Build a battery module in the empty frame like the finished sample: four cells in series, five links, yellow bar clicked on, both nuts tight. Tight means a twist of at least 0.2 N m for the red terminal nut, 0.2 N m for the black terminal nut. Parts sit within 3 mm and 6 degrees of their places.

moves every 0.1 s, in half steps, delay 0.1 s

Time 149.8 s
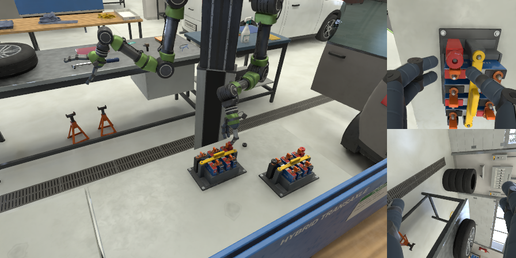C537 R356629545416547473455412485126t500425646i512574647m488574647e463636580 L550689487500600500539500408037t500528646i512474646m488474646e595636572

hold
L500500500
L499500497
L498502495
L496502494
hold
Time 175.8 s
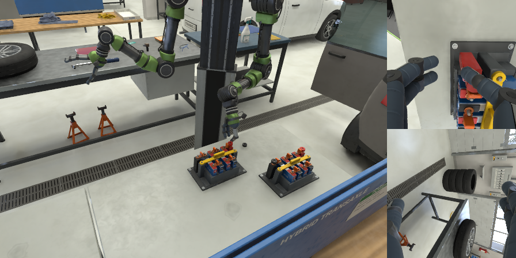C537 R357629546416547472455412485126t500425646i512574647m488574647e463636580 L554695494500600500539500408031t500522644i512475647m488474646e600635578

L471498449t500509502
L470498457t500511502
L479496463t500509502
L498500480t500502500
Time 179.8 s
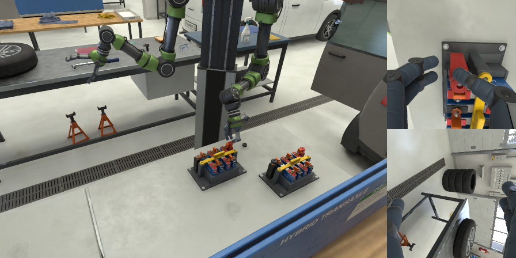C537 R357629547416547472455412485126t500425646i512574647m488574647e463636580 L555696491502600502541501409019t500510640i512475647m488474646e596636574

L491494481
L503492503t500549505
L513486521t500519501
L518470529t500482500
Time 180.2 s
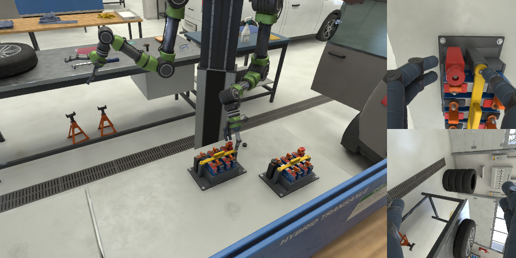C537 R356630544416547473455412484126t500425646i512574647m488574647e463636579 L554695489500600500540500408064t500555646i512474647m488474646e598636576

L512460524t500474499
L505464513t500479499
L481480483
L455494451t500495499
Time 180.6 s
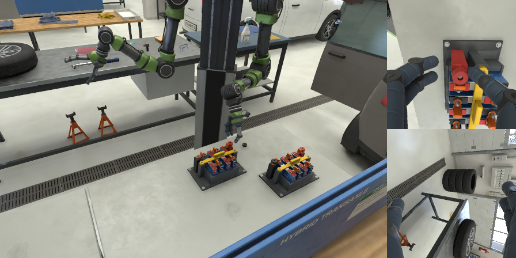C537 R357629546416547472455412485126t500425646i512574647m488574647e463636580 L555689492500600500539500408038t500529646i512474647m488474646e599635578

L453502446
L466502462
hold
hold
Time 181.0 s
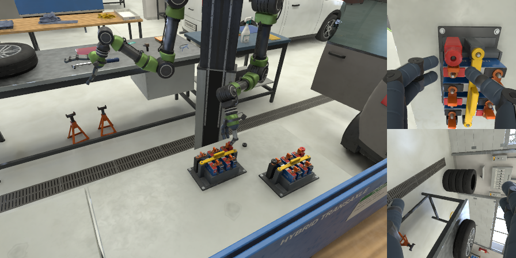C537 R356630544416547472455412485126t500425646i512574647m488574647e463636580 L549690485500600501539500408036t500527645i512474647m488474646e594637571

hold
hold
hold
hold
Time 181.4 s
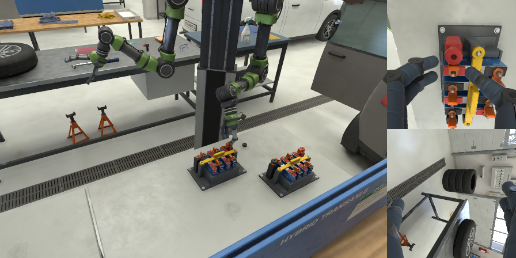C537 R357629546416547472455412485126t500425646i512574647m488574647e463636580 L549689486500600500539500408036t500527645i512474647m488474646e594637571

hold
L501502498
hold
hold
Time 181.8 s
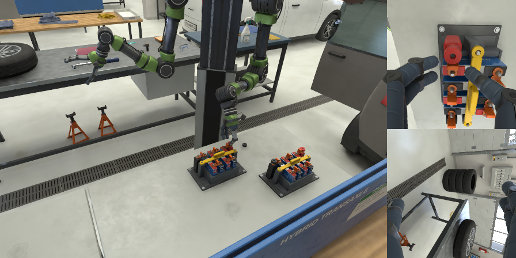C537 R356629545416547472455412485126t500425646i512574647m488574647e463636580 L549690485500600500539500408036t500527645i512474647m488474646e594637570

hold
hold
hold
L492496503
L481492514
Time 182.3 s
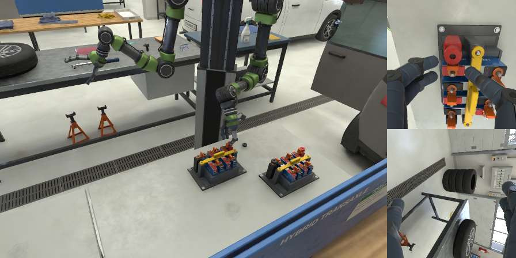C537 R356629545416547472455412485126t500425646i512574647m488574647e463636580 L549690485500600500539500408036t500527645i512474647m488474646e594637570

L468496545
L463506573
L476530568
L496548546
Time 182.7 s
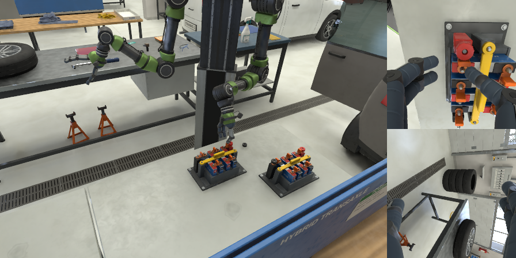C537 R356629545416547472455412485126t500425646i512574647m488574647e463636580 L544690492500600500539500408036t500527645i512474647m488474646e596636571

L526542530
L548524526
L562506513
L565500490
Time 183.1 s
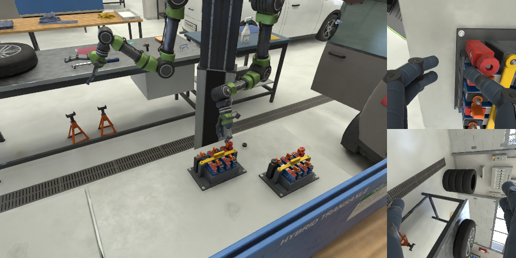C537 R356629545416547472455412485126t500425646i512574647m488574647e463636580 L546695497500600500539500408032t500523644i512474647m488474646e601635576

L550498462500500500500t500506502
L527498446t500508502
L493500443t500511503
L470500448t500512503
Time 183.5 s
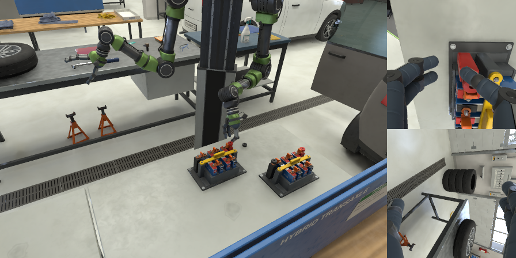C537 R357629546416547472455412485126t500425646i512574647m488574647e463636580 L554695494500600501540500408029t500520644i512474647m488474646e599636577

L470498453t500516504
L476498453t500521504
L481498451t500525505
L483498452t500529505
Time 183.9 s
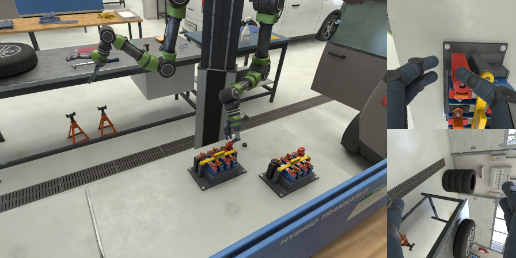C537 R358628547416547472456412485126t500425646i512574647m488574647e463636580 L555695492502600501541501409021t500512641i512474647m488474646e597636575

Lt500534506
L481498457t500539506
Lt500543506
Lt500546505
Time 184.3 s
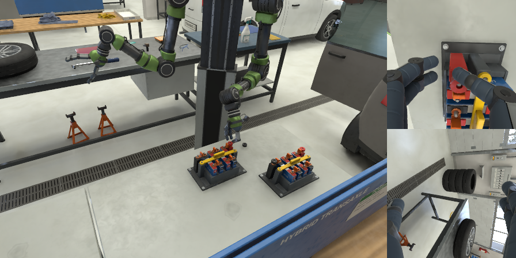C537 R357629547416547472455412485126t500425646i512574647m488574647e463636580 L555696491502600502541501409019t500510641i512474647m488474646e596636575

Lt500548505
Lt500549505
L480500464t500541502
L508500512t500489500
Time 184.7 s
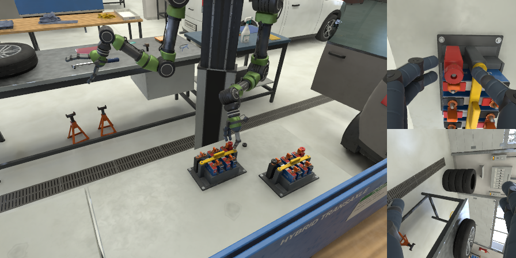C537 R356629545416547473455412485126t500425646i512574647m488574647e463636580 L552696485500600500540500408061t500552647i512474647m488474646e594637572

L528490553t500474500
L534478560t500474499
L526466546t500483498
L511464520
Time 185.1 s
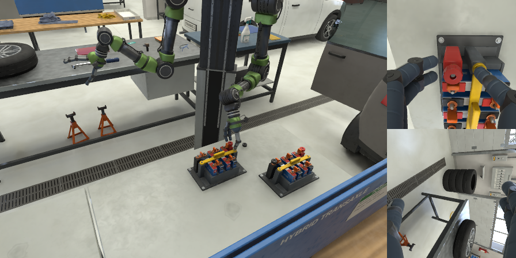C537 R356629545416547472455412485126t500425646i512574647m488574647e463636580 L555694491500600500539500408041t500532646i512474647m488474646e599635578

L500468500t500497499
L478482474
L454494450
L453500452
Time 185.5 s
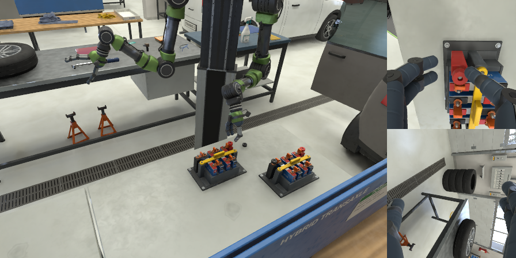C537 R356629545416547472455412485126t500425646i512574647m488574647e463636580 L554689491500600500539500408036t500527645i512474647m488474646e597636576

L467500469
hold
hold
hold
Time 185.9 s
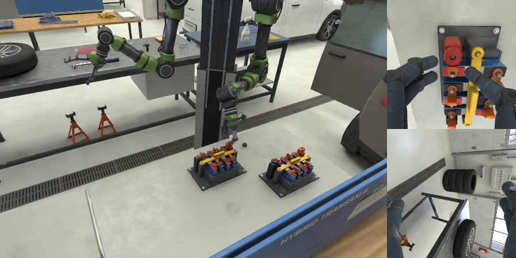C537 R356629545416547472455412485126t500425646i512574647m488574647e463636580 L549690485500600500539500408036t500527645i512474647m488474646e594637571

hold
L490498502
L478496510
L465500542
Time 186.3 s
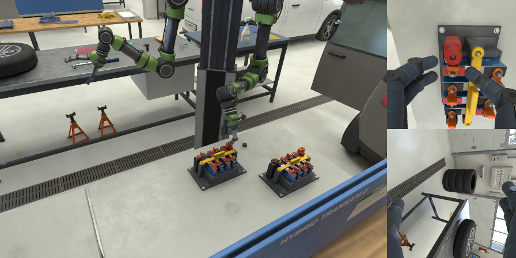C537 R356629545416547472455412485126t500425646i512574647m488574647e463636580 L548689485500600500539500408036t500527645i512474647m488474646e594637570

L462508571
L476530568
L498548547499500502500
L528544531
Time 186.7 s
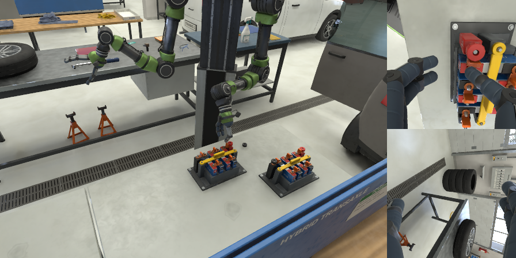C537 R356629545416547472455412485126t500425646i512574647m488574647e463636580 L543692494500600500539500408036t500527645i512474647m488474646e597636572

L548524526
L563508511
L566500488t500503501
L550498462t500506502
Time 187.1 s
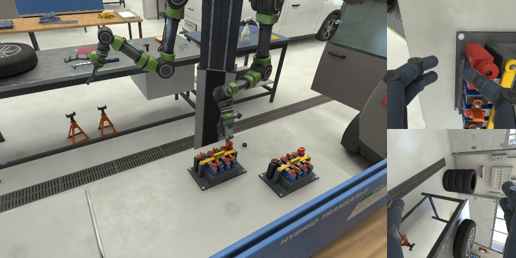C537 R356630545416547472455412485126t500425646i512574647m488574647e463636580 L549696497500600500539500408030t500521644i512474647m488474646e601635578

L527498446t500509503
L493500443t500511503
L471500449t500511502
L470498457t500512502
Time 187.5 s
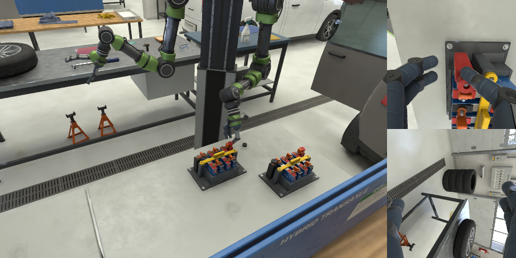C537 R357629546416547472455412485126t500425646i512574647m488574647e463636580 L554696492500600500540500408032t500523645i512474647m488474646e598636576

L481498468t500507501
L501498481t500501500
L513498490t500495499
L513498495t500494499
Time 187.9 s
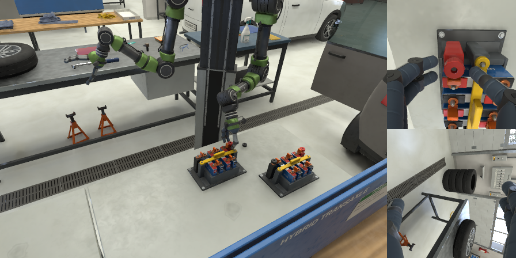C537 R356630545416547473455412485126t500425646i512574647m488574647e463636580 L551696486500600500539500408042t500533647i512474647m488474646e595636573

hold
hold
L503500499
hold
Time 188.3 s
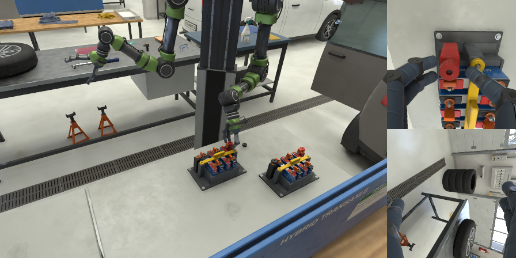C537 R357629545416547472455412485126t500425646i512574647m488574647e463636580 L552696486500600500539500408037t500528646i512474647m488474646e595636573

hold
hold
hold
L503498503
